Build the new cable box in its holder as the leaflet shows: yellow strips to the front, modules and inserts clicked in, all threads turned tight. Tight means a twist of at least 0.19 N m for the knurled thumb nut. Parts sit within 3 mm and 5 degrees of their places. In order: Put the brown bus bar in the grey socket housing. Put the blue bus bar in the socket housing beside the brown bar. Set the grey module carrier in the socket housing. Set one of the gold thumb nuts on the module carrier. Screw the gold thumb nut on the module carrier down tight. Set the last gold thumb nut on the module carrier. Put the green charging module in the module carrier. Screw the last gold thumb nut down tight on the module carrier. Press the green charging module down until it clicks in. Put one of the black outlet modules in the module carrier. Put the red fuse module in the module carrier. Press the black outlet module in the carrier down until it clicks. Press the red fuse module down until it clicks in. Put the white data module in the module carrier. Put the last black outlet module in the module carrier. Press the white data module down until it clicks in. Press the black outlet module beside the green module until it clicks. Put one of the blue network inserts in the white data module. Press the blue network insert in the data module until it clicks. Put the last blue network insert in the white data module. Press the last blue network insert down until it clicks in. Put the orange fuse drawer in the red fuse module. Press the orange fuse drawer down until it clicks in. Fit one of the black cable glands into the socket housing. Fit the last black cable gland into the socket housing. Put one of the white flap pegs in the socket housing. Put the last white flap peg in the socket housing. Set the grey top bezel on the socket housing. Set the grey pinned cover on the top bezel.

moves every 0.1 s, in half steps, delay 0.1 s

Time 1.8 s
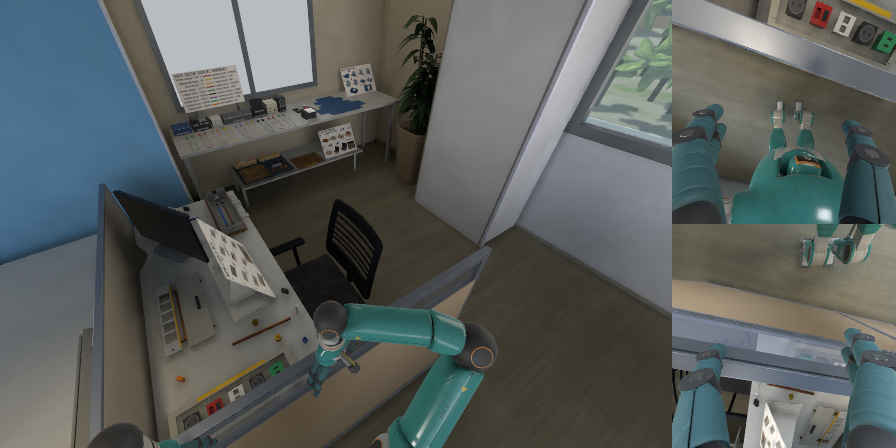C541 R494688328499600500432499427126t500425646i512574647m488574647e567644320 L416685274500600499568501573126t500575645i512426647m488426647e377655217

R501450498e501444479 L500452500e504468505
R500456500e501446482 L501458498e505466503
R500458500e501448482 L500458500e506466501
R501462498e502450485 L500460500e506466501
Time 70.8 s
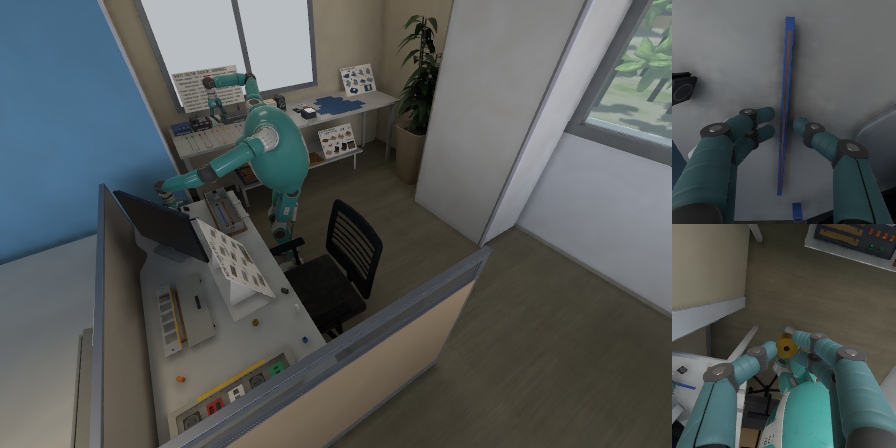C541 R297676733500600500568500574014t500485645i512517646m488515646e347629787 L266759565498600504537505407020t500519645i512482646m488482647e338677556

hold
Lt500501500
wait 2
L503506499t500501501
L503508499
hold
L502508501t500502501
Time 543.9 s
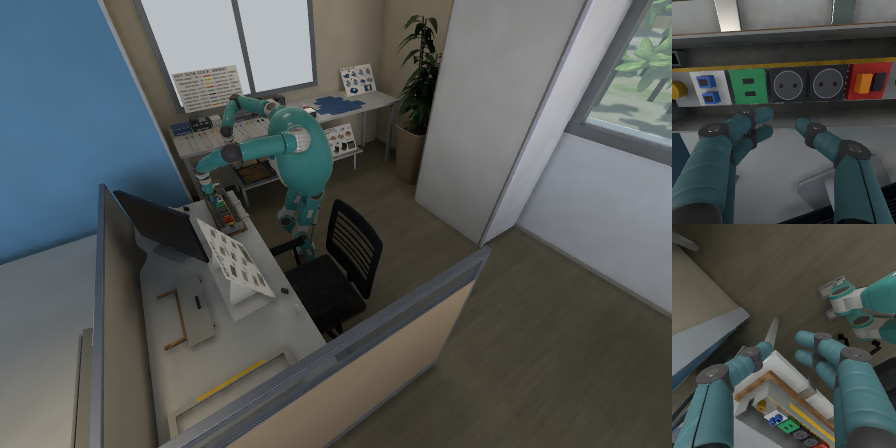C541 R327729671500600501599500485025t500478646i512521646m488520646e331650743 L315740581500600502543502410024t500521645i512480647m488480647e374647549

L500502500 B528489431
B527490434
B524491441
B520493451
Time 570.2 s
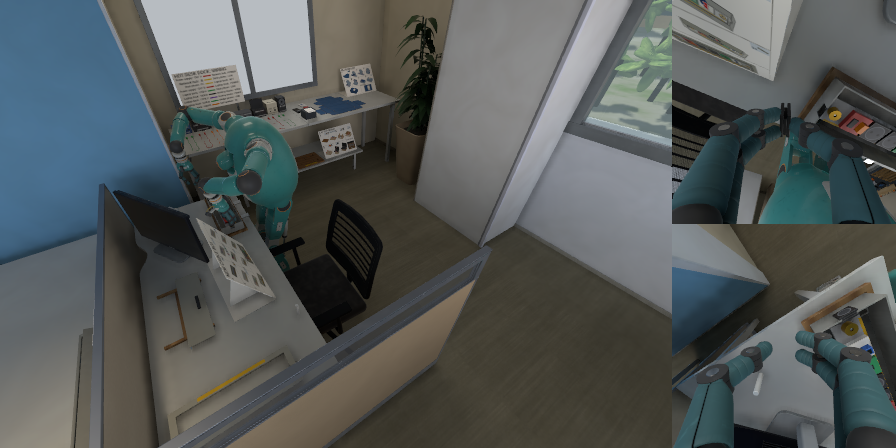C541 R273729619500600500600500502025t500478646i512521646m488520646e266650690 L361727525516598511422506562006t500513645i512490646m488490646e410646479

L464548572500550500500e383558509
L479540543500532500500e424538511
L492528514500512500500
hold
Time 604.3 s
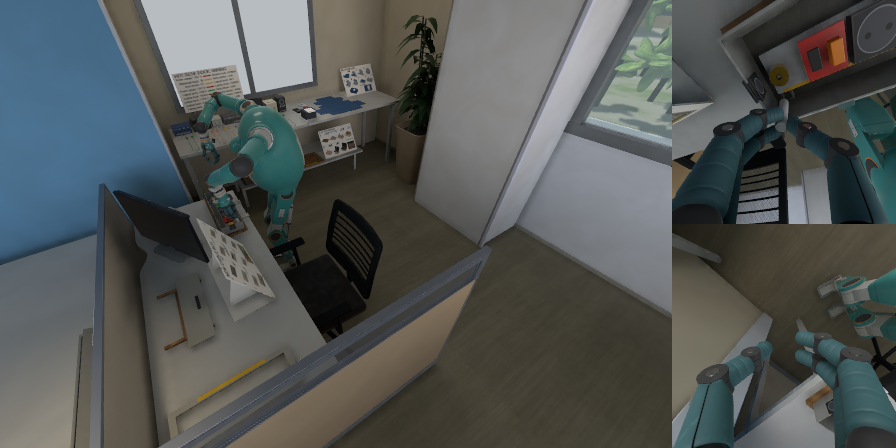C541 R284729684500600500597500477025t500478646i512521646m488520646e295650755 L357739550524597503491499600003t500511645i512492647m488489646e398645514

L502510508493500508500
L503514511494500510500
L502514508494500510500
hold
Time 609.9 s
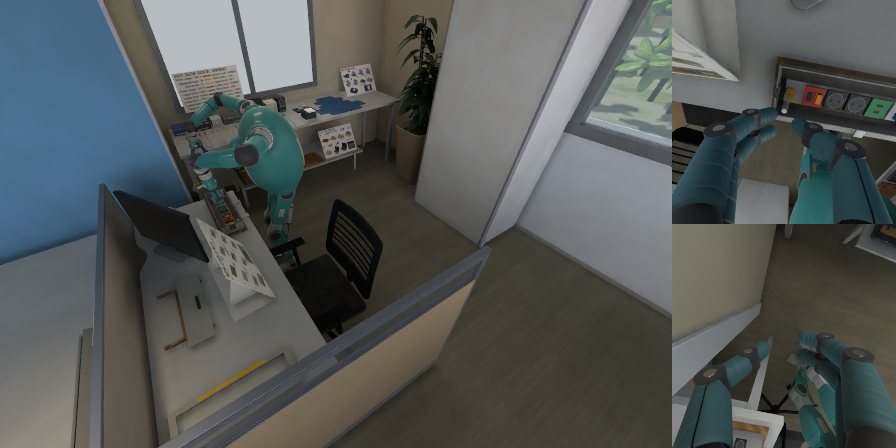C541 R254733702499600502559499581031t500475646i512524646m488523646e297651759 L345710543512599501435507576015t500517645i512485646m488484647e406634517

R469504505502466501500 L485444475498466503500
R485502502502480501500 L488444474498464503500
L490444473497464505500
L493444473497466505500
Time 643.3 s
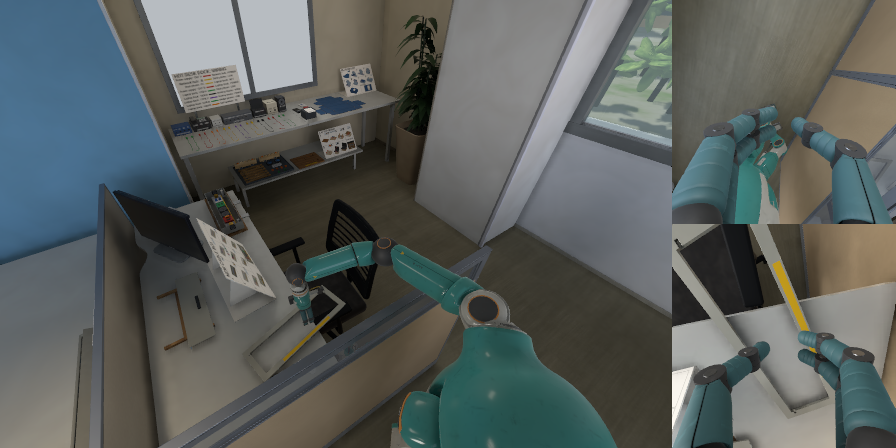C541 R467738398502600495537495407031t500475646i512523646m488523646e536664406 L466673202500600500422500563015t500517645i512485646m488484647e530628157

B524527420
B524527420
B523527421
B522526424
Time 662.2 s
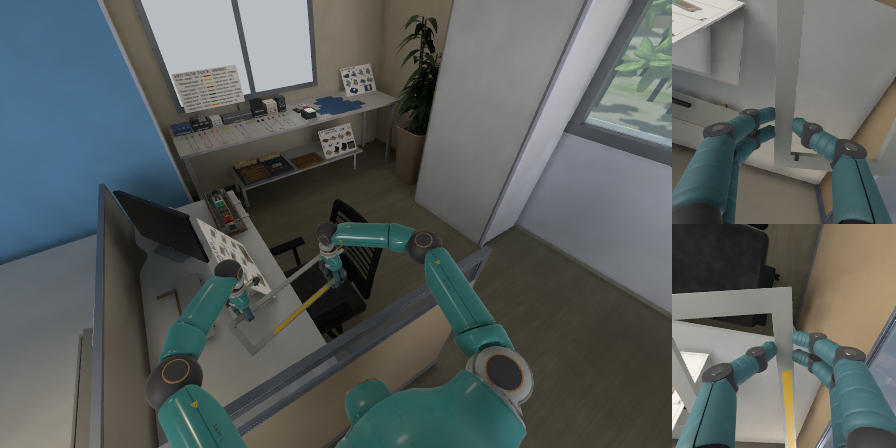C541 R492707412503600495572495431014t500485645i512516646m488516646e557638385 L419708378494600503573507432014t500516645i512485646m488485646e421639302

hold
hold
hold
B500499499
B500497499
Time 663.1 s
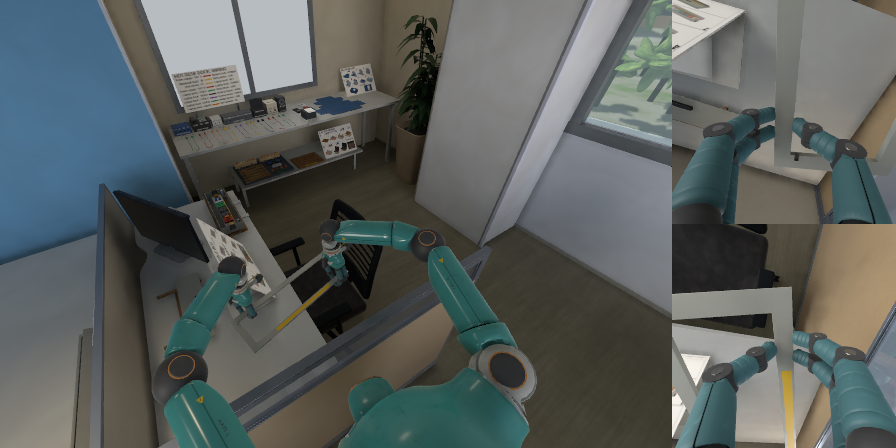C541 R495707414503600495572495431014t500485645i512516646m488516646e560637386 L422707380494600503572507431014t500516645i512485646m488485646e424639304

B499485497
L503498499 B500483496
B500481496
B499479495
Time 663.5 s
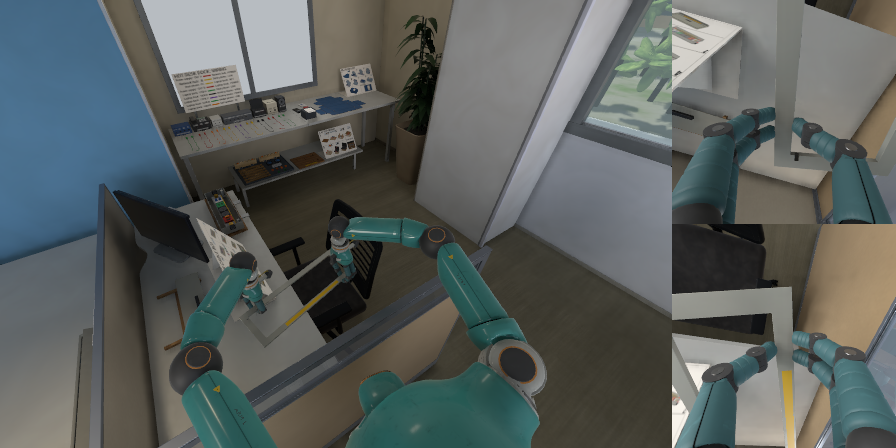C541 R502707418503600495571495430014t500485645i512516646m488516646e567637389 L430707385494600504572507431014t500516645i512485646m488485646e430639308

B499477495
B499475494
B499473494
B499472494
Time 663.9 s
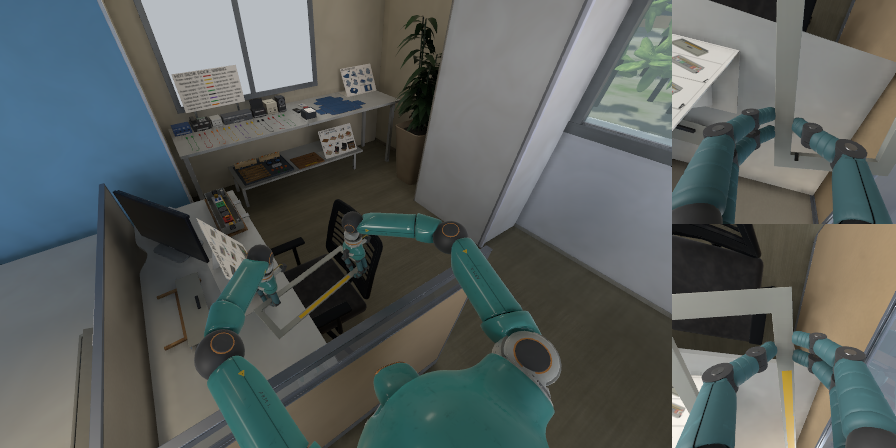C541 R514707423503600495570495429014t500485645i512516646m488516646e577637394 L441707392494600504571507429014t500516645i512485646m488485646e439639315

B499470493
B499468493
Rt500519491i500484493m500483493 B499467493
B498466492
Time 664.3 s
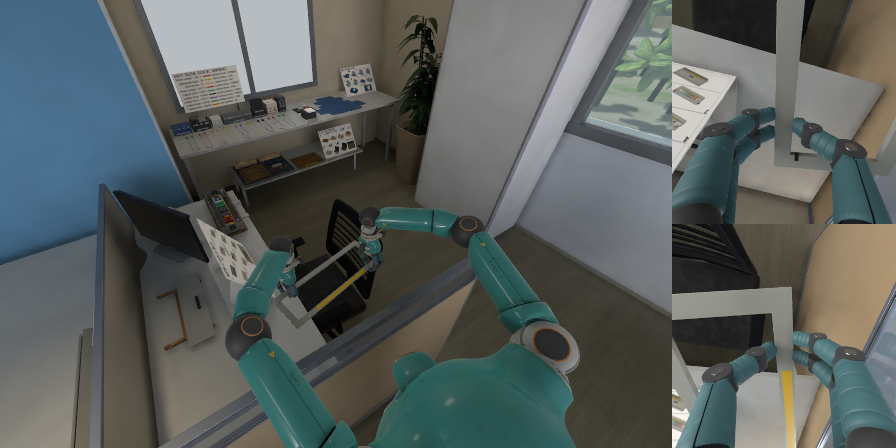C541 R529707430502600495568495427014t500485645i512516646m488516646e592637399 L455707400494600504569507428014t500516645i512485646m488485646e452639323

B498465491
B499464492
B499463492
B498462491
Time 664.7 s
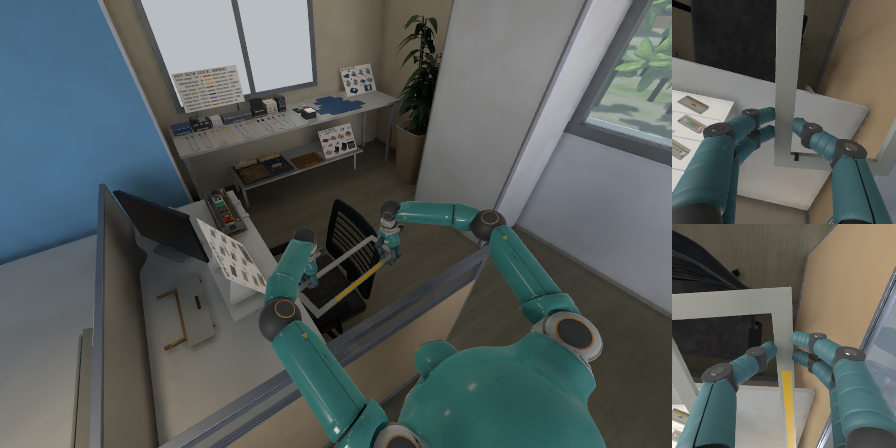C541 R547707438502600495566495425014t500484645i512516646m488516646e608637405 L472707410494600504567507426014t500516645i512485646m488485646e467639333

B498462491
B499461491
B499460491
B498461491
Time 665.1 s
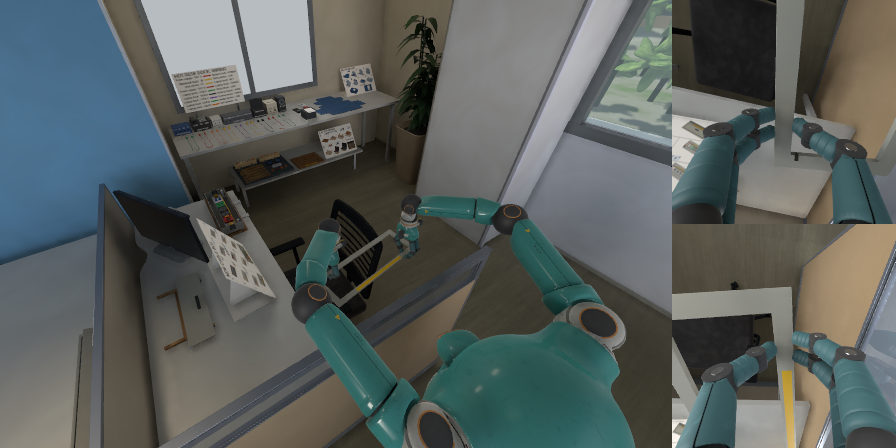C541 R567707446502600495564495424014t500484645i512516646m488516646e627637411 L491707420494600504565507424014t500516645i512485646m488485646e483639343

B498460491
B499461491
B499461492
B498461492
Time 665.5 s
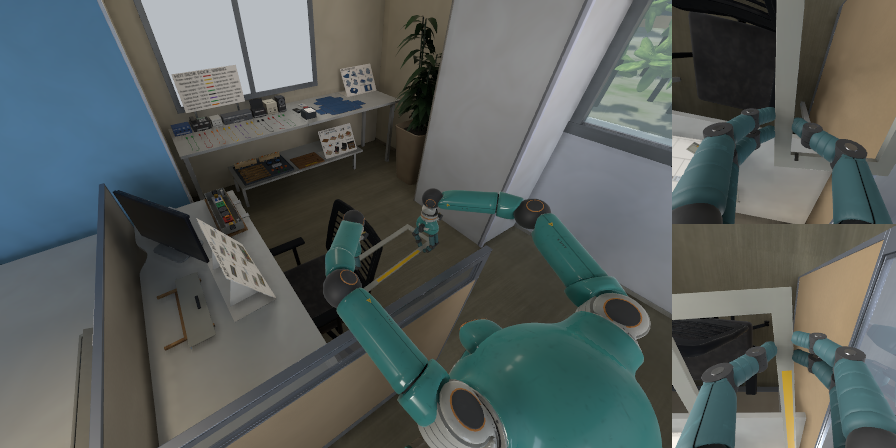C541 R587707454502600495562495422014t500484645i512516646m488516646e646637417 L511707430494600504563507423014t500516645i512485646m488485646e501639353

B498462491
B499463491
B499464492
B499465492
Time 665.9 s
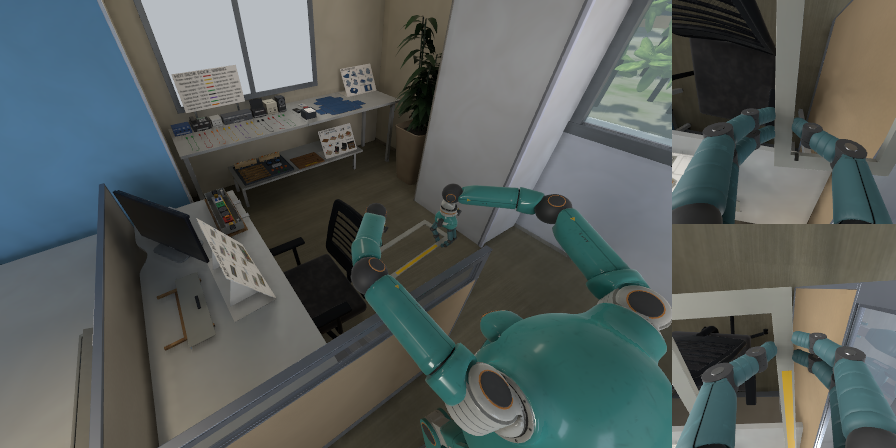C541 R607707460502600495560495420014t500484645i512516646m488516646e665637423 L530707439494600504561507421014t500516645i512485646m488485646e518639362

B498465492
B498466492
B499468493
B499470493
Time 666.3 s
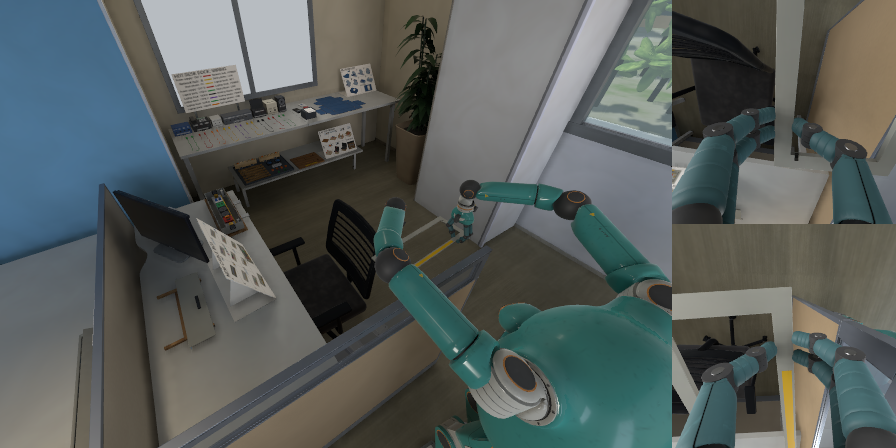C541 R625707466502600495558495419014t500484645i512516646m488516646e683637427 L548707446494600504559507419014t500516645i512485646m488485646e534639370

B499471493
B499472494
B499474494
B499475494
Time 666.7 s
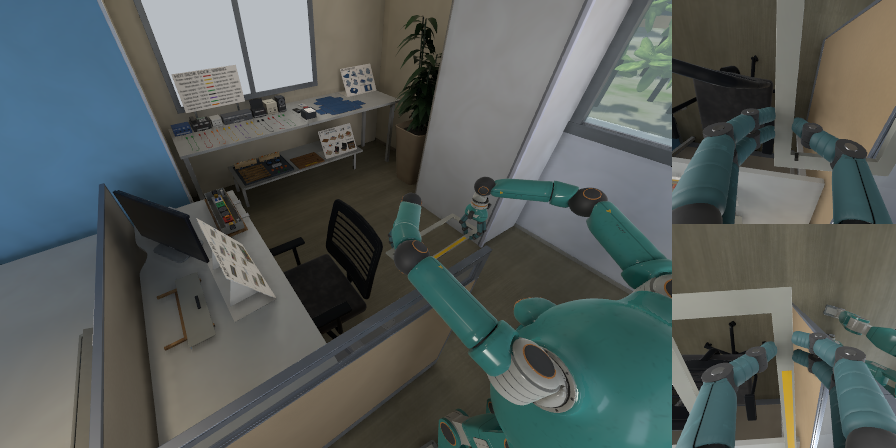C541 R640707471502600495556495418014t500484645i512516646m488516646e697637430 L562707452495600505557507418014t500516645i512485646m488485646e547639376

R498498499 B499477495
B499480496
B500482496
B500484496
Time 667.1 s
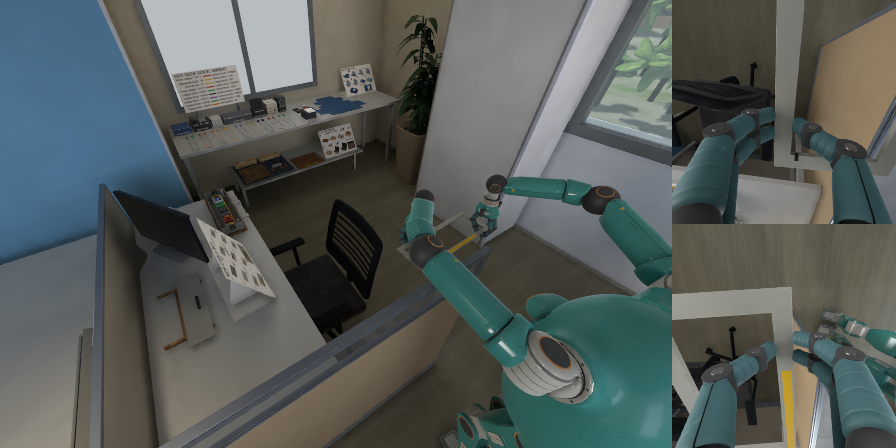C541 R652707474501600495555495417014t500484645i512516646m488516646e709637432 L573707456495600505556507417014t500516645i512485646m488485646e558639381

B500486497
B499489498
B499491498
B500493498
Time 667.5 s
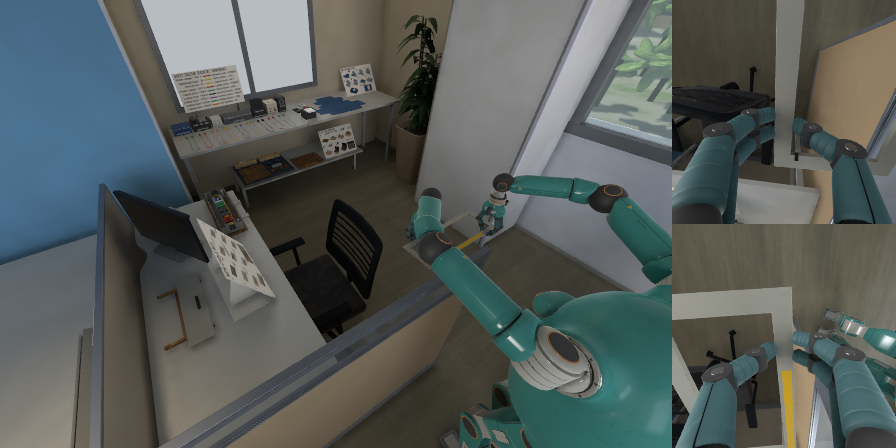C541 R658707475501600495554495416014t500484645i512516646m488516646e715637434 L580707459495600505555507417014t500516645i512485646m488485646e564639384

B500495499
hold
B501498499
B504495496
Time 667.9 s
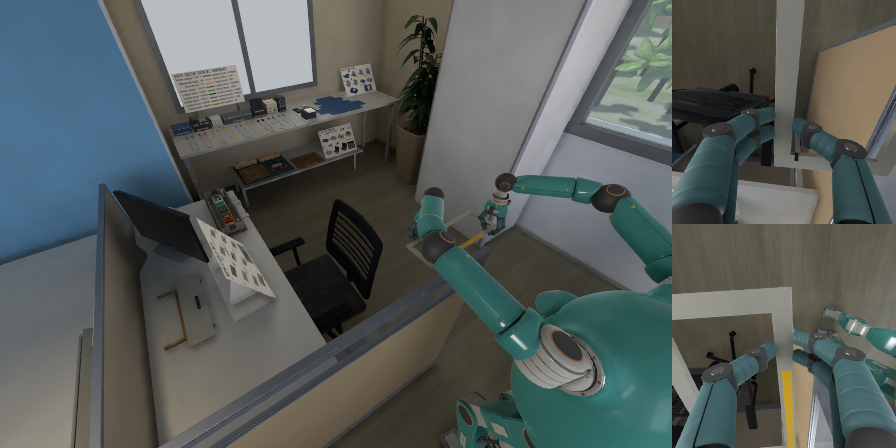C541 R660707476501600495554495416014t500484645i512516646m488516646e718637434 L582707460495600505555507417014t500516645i512485646m488485646e567639385

B508490492
B512485488
B516480485
B519475483
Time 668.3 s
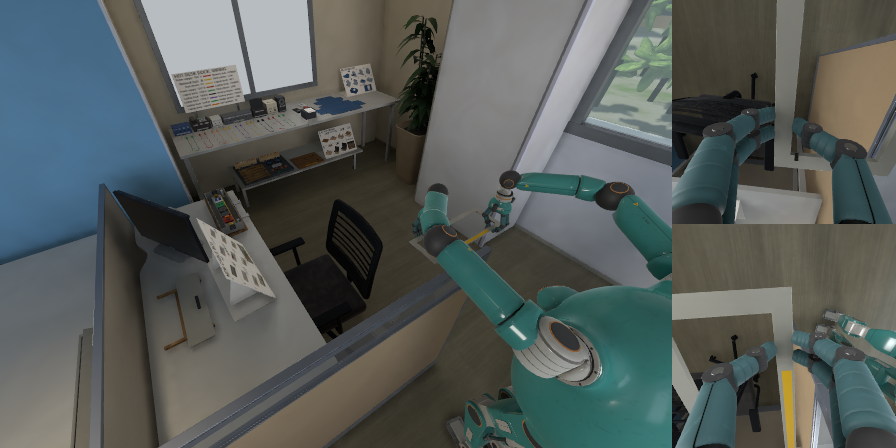C541 R668707481502600495552495415014t500484645i512516646m488516646e723637437 L589707467495600505553507415014t500516645i512485646m488485646e571639391

B521472480
B523469477
B525466475
B526465474
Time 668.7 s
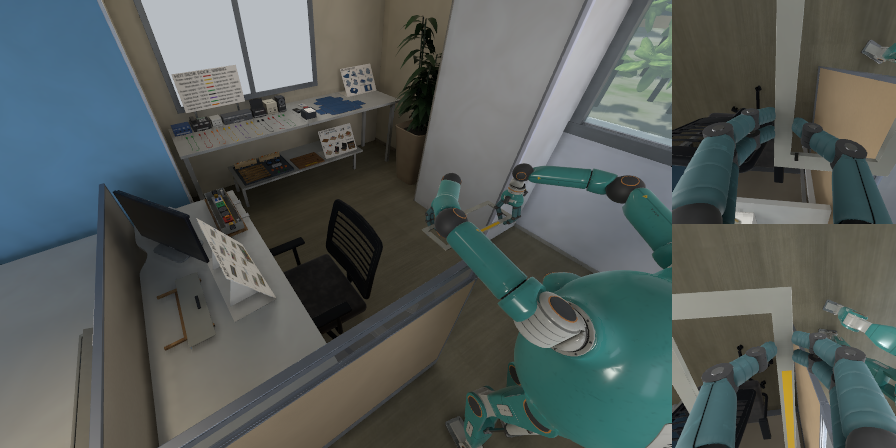C541 R687707494501600495546495411014t500484645i512516646m488516646e739637446 L608707485495600505547507412014t500516645i512485646m488485646e584639410

B527464473
B527463473
B527464474
B526465474
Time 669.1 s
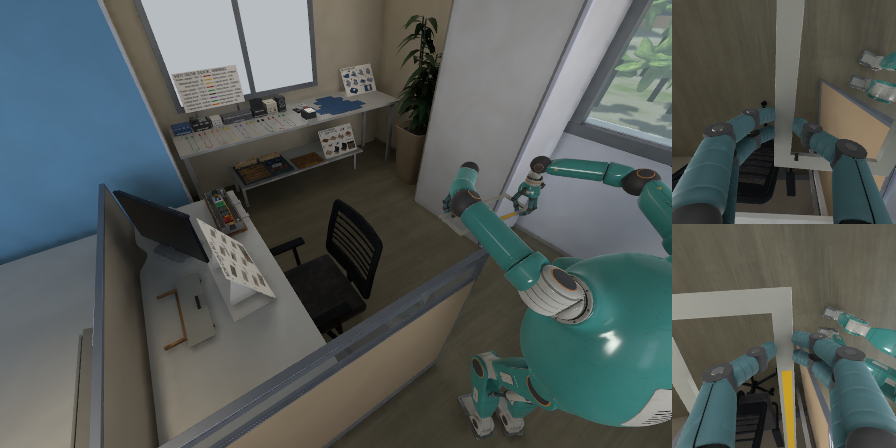C541 R713707509501600494539495408014t500484645i512516646m488516646e760637456 L633707506496600505540507408014t500516645i512485646m488485646e602639433

B525467475
B523469477
B521472480
B518477483
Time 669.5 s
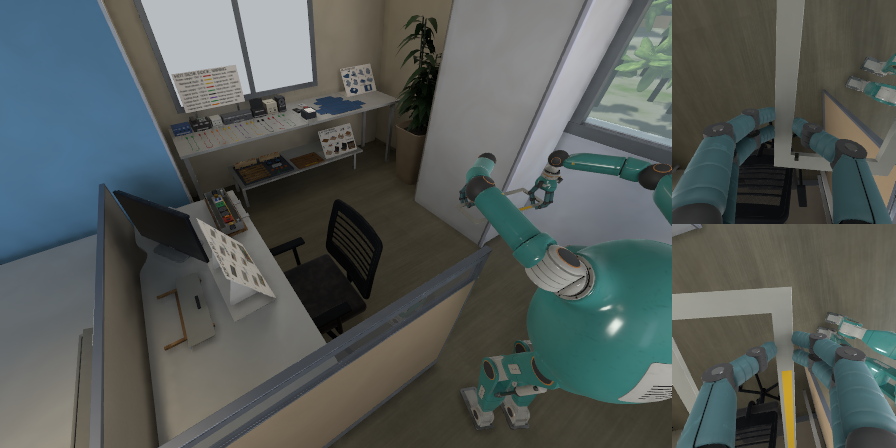C541 R737707520500600494532495405014t500484645i512516646m488516646e780637464 L657707523496600506533507406014t500516645i512485646m488485646e622639453

B515481486
B511485489
B507490492
B504495496
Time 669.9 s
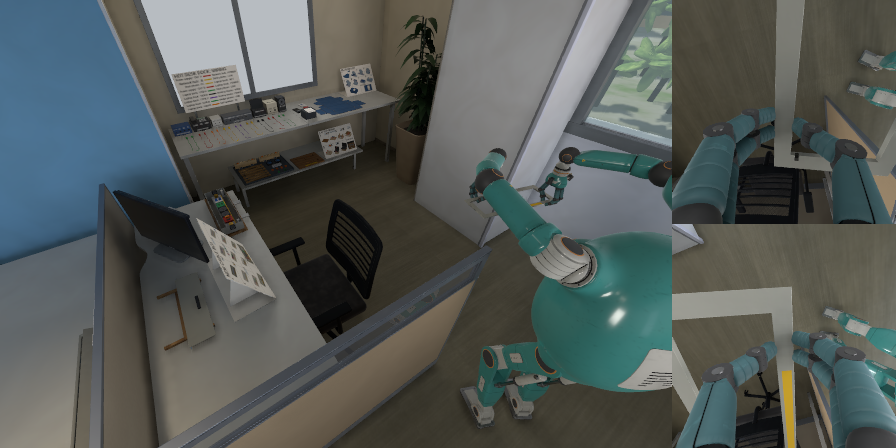C541 R751707525500600494528495404014t500484645i512516646m488516646e793637468 L671707532496600506529507404014t500516645i512485646m488485646e634639464

B503498501
B507497508
B514493516
B521489524
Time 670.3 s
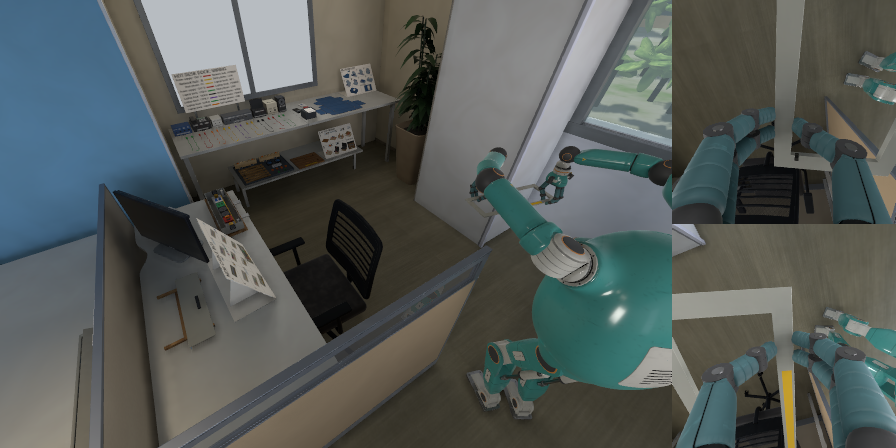C541 R750706527500600495529495404014t500484645i512516646m488516646e794637470 L670707533496600506530507405014t500516645i512485646m488485646e635639466

B528486531
B534483538
B540480545
B545478550
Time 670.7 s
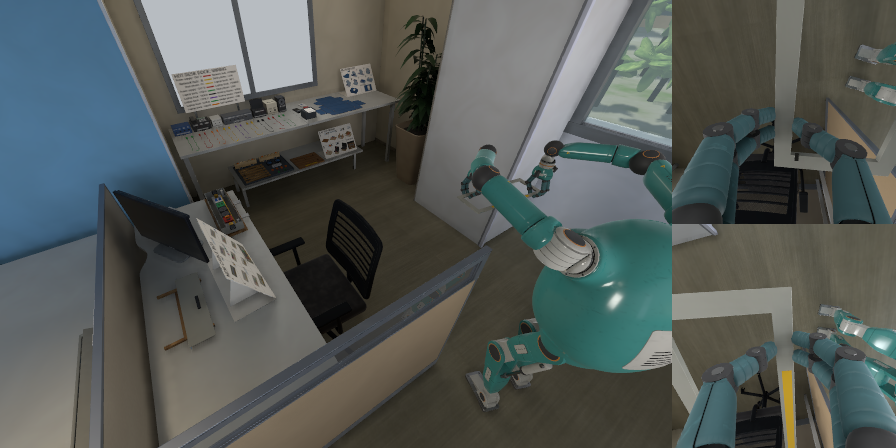C541 R741706544501600495539495408014t500484645i512516646m488516646e791637489 L661707541496600506540507408014t500516645i512485646m488485646e633639470

Rt500518492 B549476555
B553474560
B557473563
B560472566
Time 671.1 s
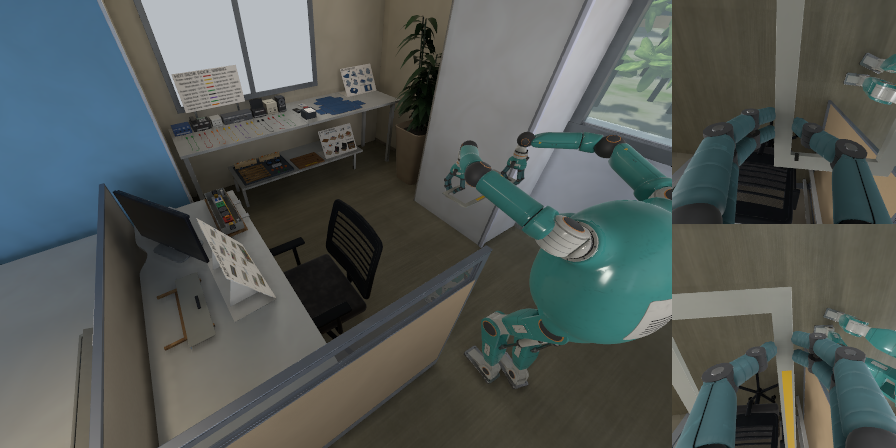C541 R722707569502600495554495416014t500484645i512516646m488516646e781637523 L643707552495600505555507417014t500516645i512485646m488485646e629639477

B561472568
B562471570
B563471570
B563471570
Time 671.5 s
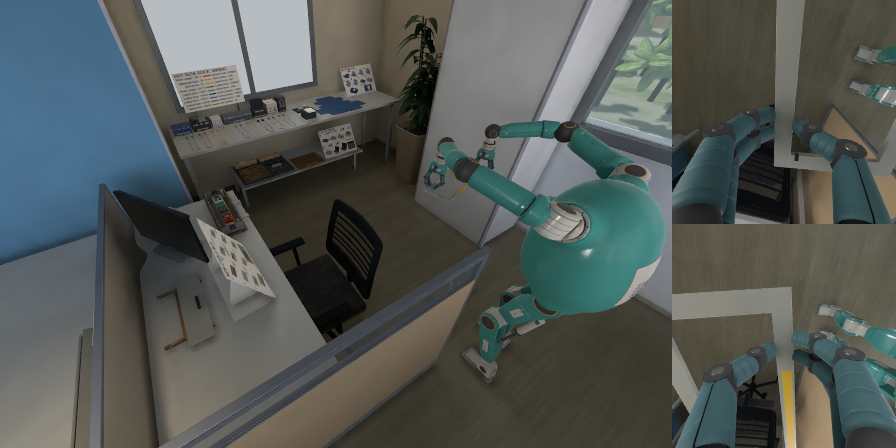C541 R693707594503600495571495430014t500484645i512516646m488516646e761637561 L620707561494600504572507431014t500516645i512485646m488485646e621639484

Li500516493 B561471568
B559472566
B556474562
B552475558
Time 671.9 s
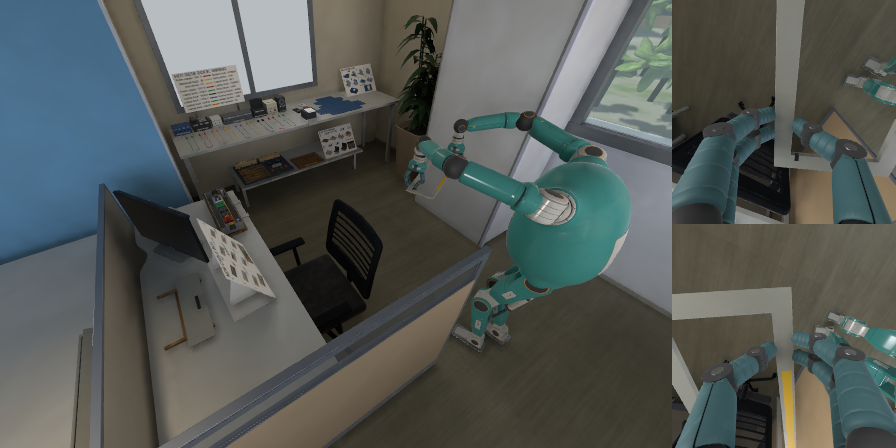C541 R660707613504600496584495446014t500484645i512516646m488516646e733637595 L595707566493600502585507447014t500516645i512485646m488485646e613639490

B547477553
B543479549
B538482543
B531484535
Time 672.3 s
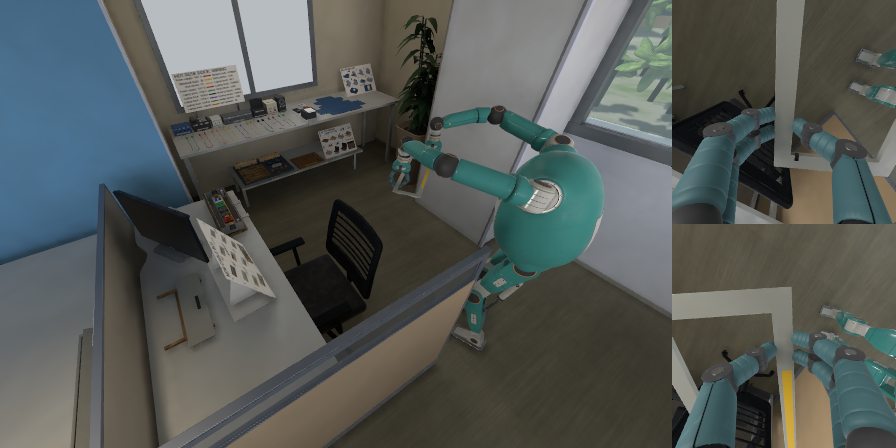C541 R632707622504600496592495460014t500484645i512516646m488516646e706637617 L576707565493600501592507461014t500516645i512485646m488485646e605639494

B525487528
B519490521
B511494513
B504497506
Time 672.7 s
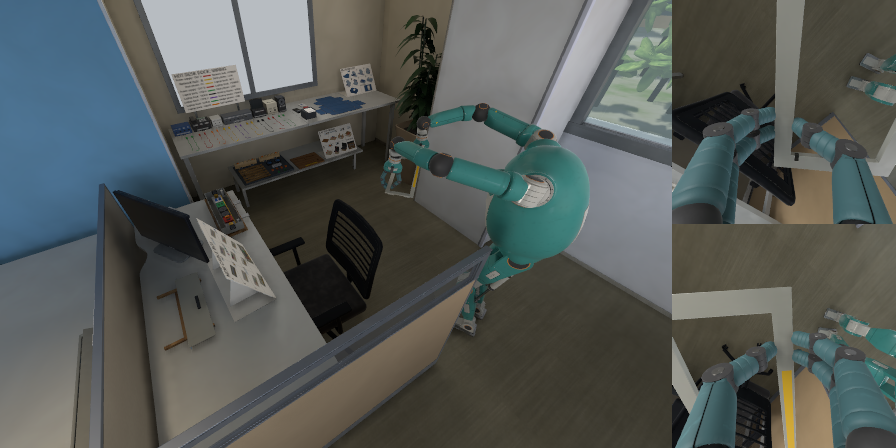C541 R618707625505600497594494468014t500484645i512516646m488516646e690637627 L566707564493600500595507469014t500516645i512485646m488485646e601639495

B502499502
B504498502
B508496504
B512494507
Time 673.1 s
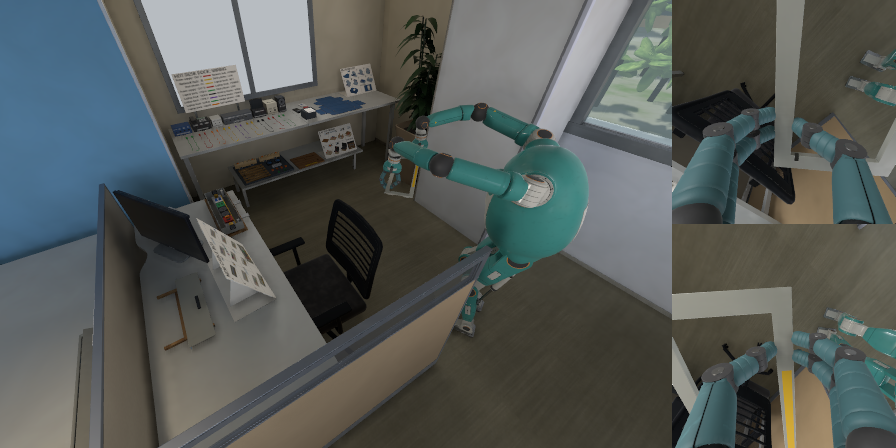C541 R616706625504600497595495468014t500484645i512516646m488516646e688637629 L566707563493600501595507470014t500516645i512485646m488485646e600639495

B515492509
B518490510
B521488512
B524486514
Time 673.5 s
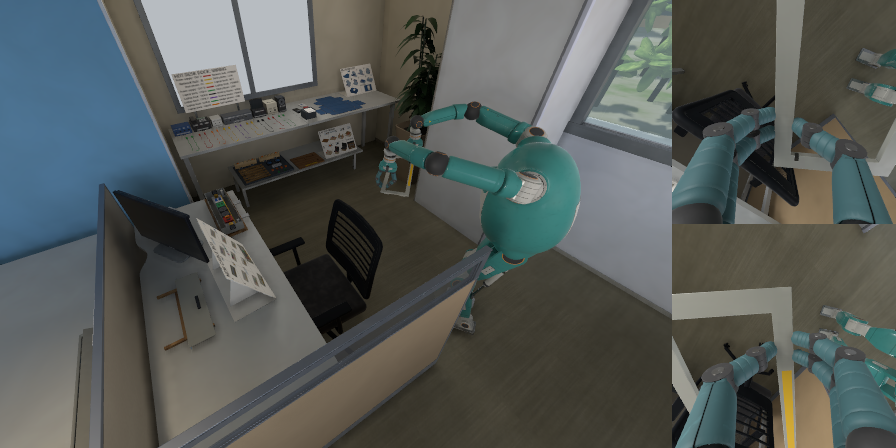C541 R609706629505600497596495471014t500484645i512516646m488516646e681637634 L560707566493600500596507472014t500516645i512485646m488485646e597639499

B527485516
B530484518
B533482520
B536481521
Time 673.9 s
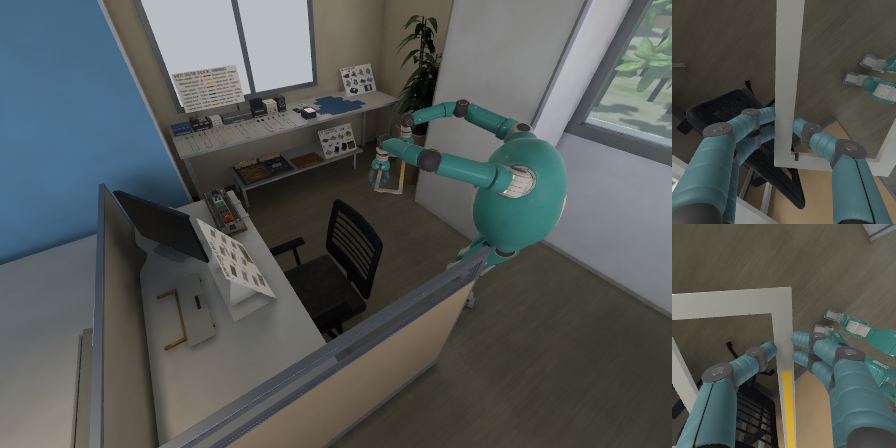C541 R596707636505600497597495476014t500484645i512516646m488516646e669637644 L551707570493600500597507477014t500516645i512485646m488485646e592639505

B539479522
B541478524
B544477526
B547476527
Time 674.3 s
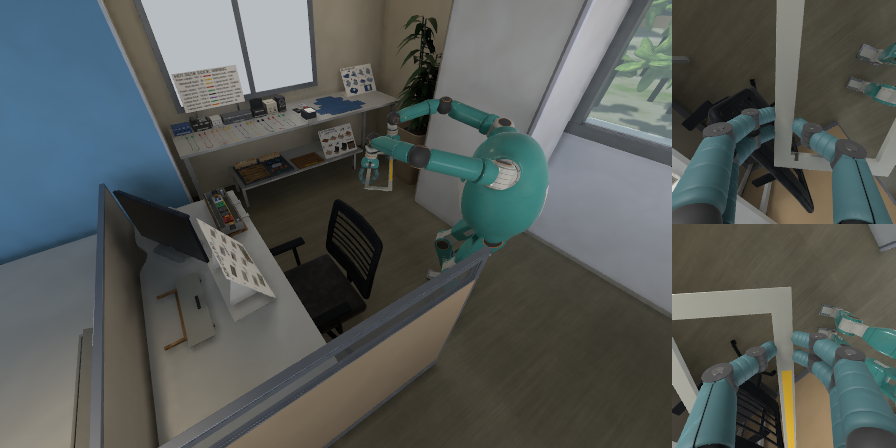C541 R578707645505600498598495483014t500484645i512516646m488516646e650637658 L537707576493600499599507484014t500516645i512485646m488485646e583639513

B549474528
B551472530
B554472531
B555471532
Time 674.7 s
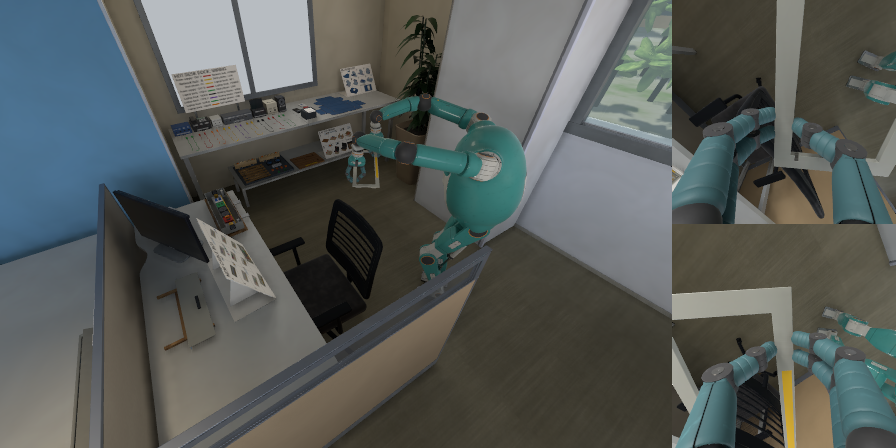C541 R554707654505600498600495492014t500484645i512516646m488516646e626637673 L520707582493600499600507493014t500516645i512485646m488485646e571639523

B557470533
B559470534
B561469535
B561468535
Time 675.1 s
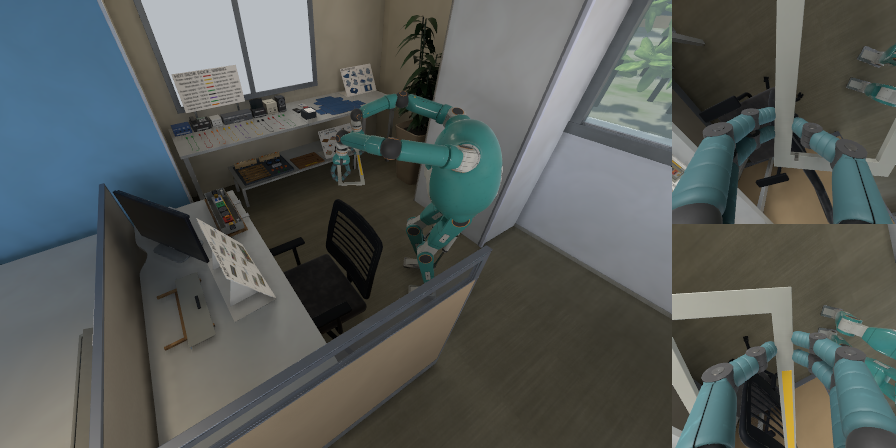C541 R526707661505600499600495502014t500484645i512516646m488516646e596637687 L499707586493600498600507504014t500516645i512485646m488485646e557639533

B563467536
B563467537
B564467537
B565466538
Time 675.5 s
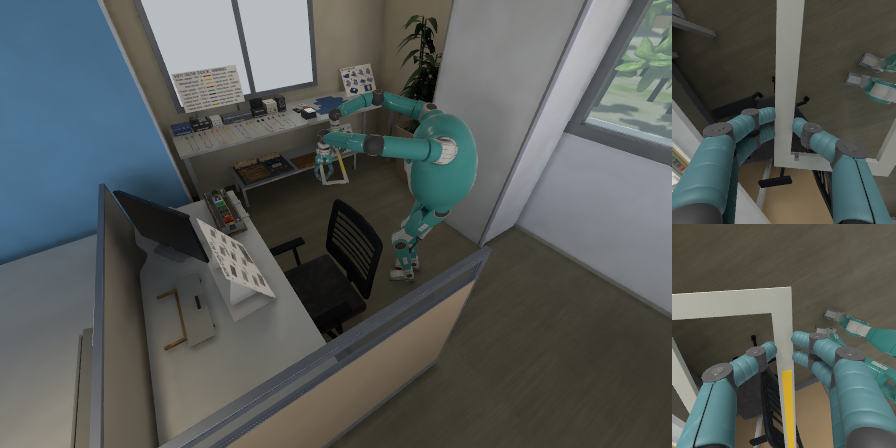C541 R494707666505600499599495514014t500484645i512516646m488516646e561637700 L476707589493600497599507515014t500516645i512485646m488485646e540639542

B566466538
B566466538
B566466538
B565466538
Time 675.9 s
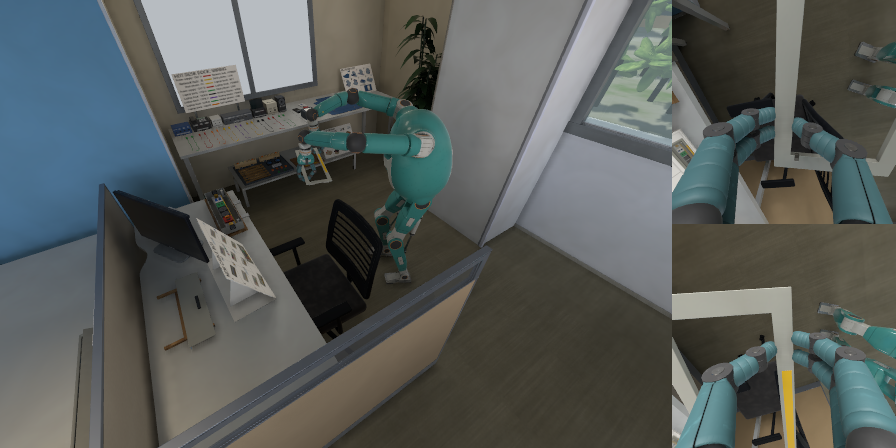C541 R461707668506600500597495525014t500484645i512516646m488516646e523637709 L452707588494600496596507526014t500516645i512485646m488485646e520639549

B566466538
B566466538
B565466538
B564467537
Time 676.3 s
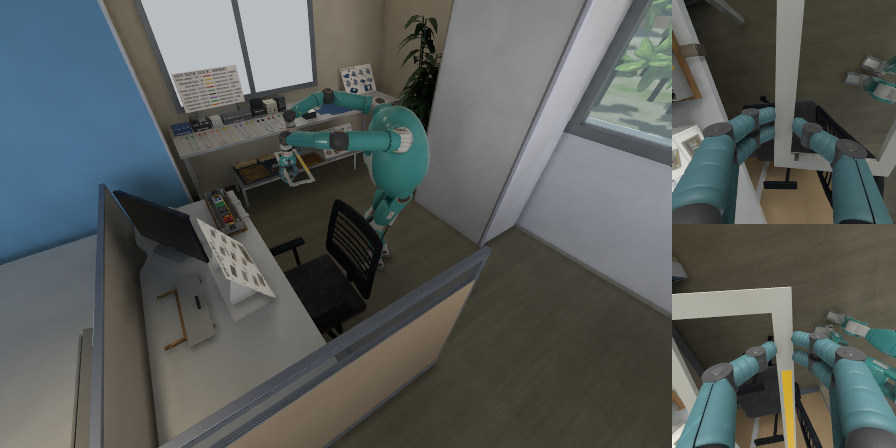C541 R427707665506600500593495537014t500484645i512516646m488516646e485637713 L428707585494600496592507538014t500516645i512485646m488485646e501639554

B563468536
B563468536
B561468536
B560468535
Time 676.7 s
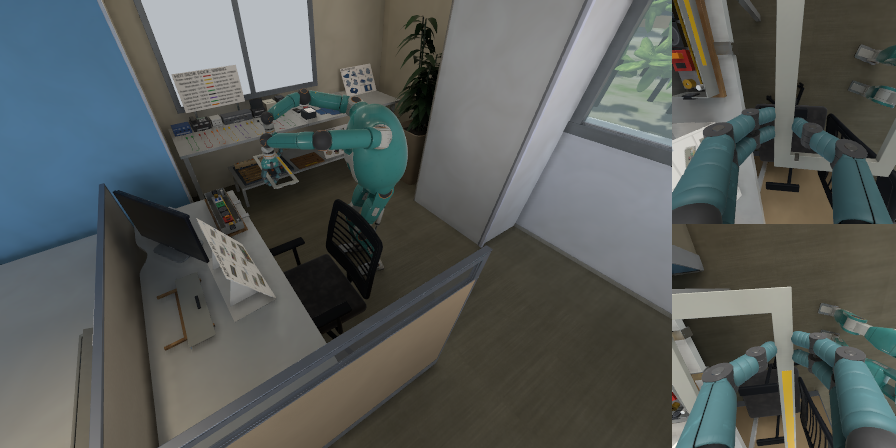C541 R396707658505600501588495547014t500484645i512516646m488516646e447637713 L406707579495600495588507548014t500516645i512485646m488485646e481639557

B558469534
B556471532
B556471532
B553472531
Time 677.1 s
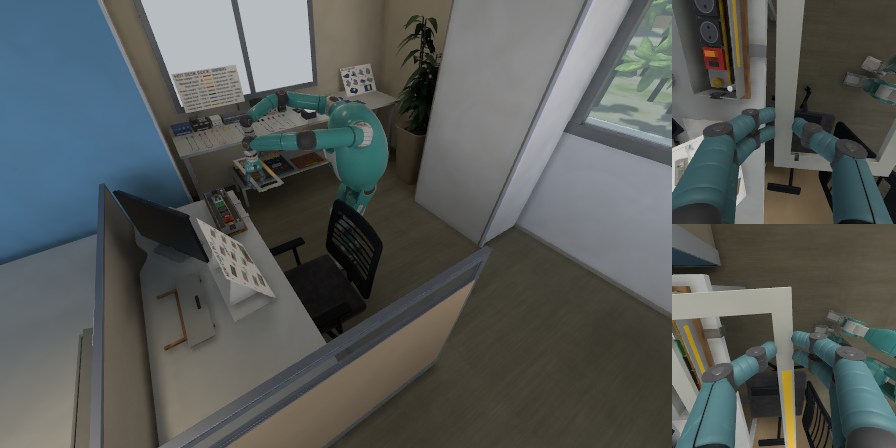C541 R368707650505600502583495556014t500484645i512516646m488516646e413637709 L386707572495600495582507557014t500516645i512485646m488485646e463639558

B551473530
B548475527
B546476526
B543477525
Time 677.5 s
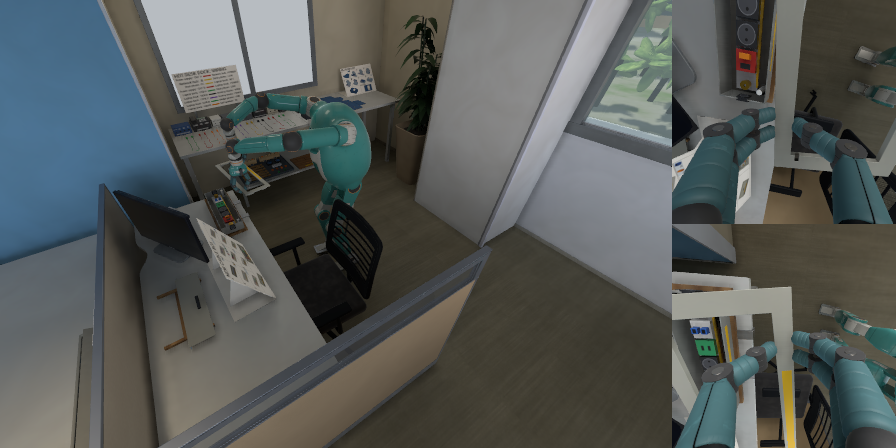C541 R344707640505600502578495563014t500484645i512516646m488516646e383637702 L369707564496600494577507564014t500516645i512485646m488485646e447639557

B540478524
B538480522
B535481521
Li500517493m500515495 B533482519
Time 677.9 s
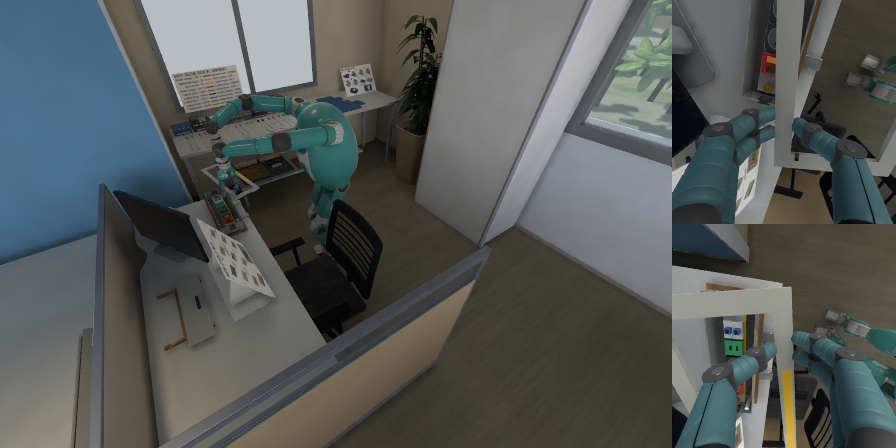C541 R327707630505600502573495568014t500484645i512516646m488516646e360637695 L357707556496600494572507569014t500516645i512485646m488485646e434639555

B529484517
B526486515
B523488514
B520489512
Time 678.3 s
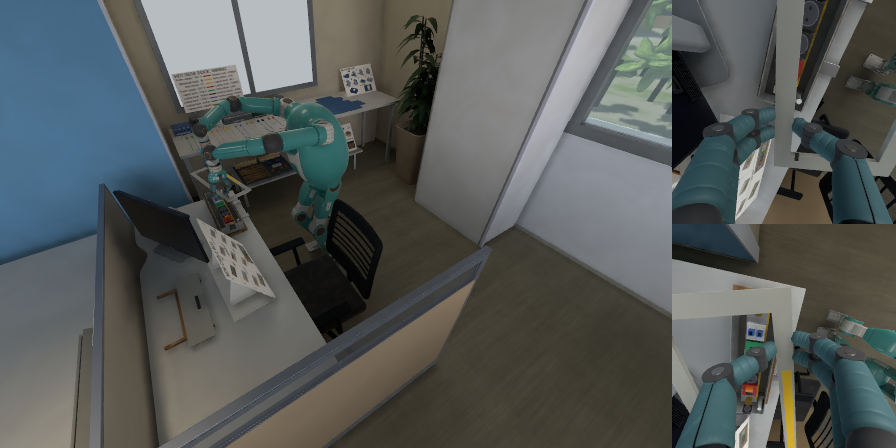C541 R314707623505600503569495572014t500484645i512516646m488516646e343637689 L348707550497600494568507573014t500516645i512485646m488485647e425639553

B517491510
B514492508
B510494506
B507496504
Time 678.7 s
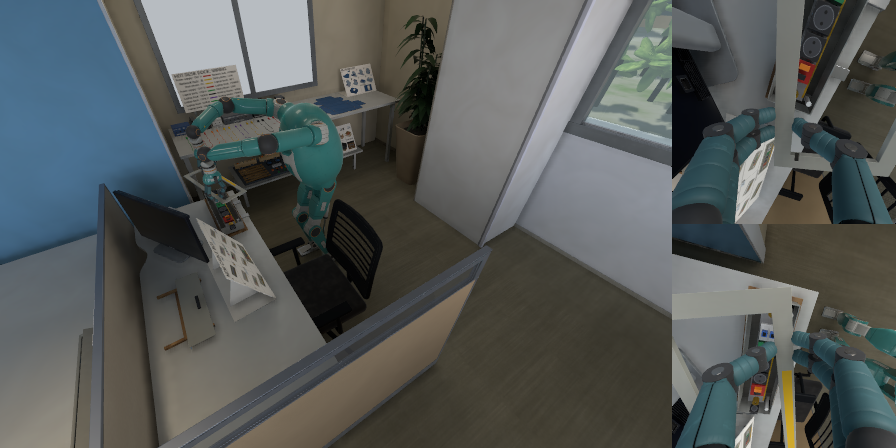C541 R307707618505600503567495574014t500484645i512516646m488516646e333637685 L343707547497600494566507575014t500516645i512485646m488485647e420639551

hold
hold
hold
hold
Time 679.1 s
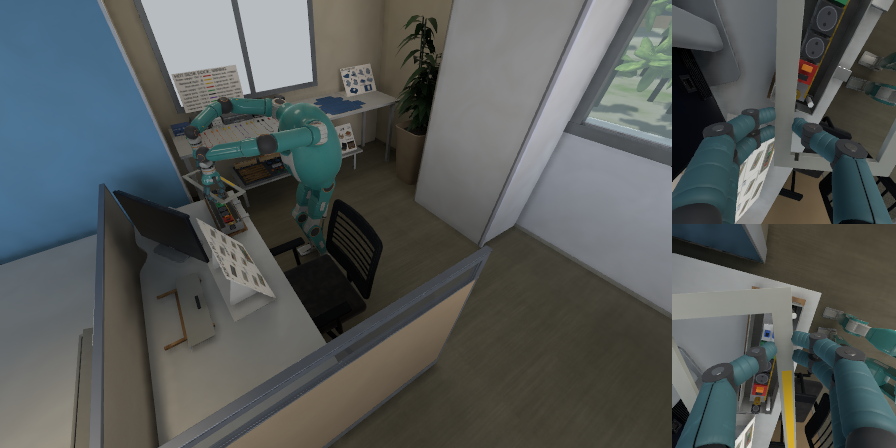C541 R306707617505600503567495574014t500484645i512516646m488516646e331637684 L343707546497600494566507575014t500516645i512485646m488485647e419639551

hold
hold
R504514505500504500500 L491514499500504500500
R509532512500510500500 L482532499500510500500
